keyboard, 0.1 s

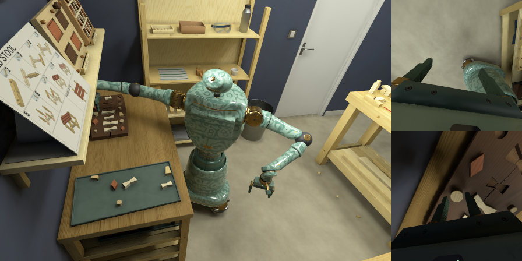R -617 941 1264, 0 100 0, 46 0 89, 39. L 487 1167 822, 0 100 0, -97 0 26, 110. Base. Camera 1869, 5 64 76, 100 -8 0

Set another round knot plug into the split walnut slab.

R> x33
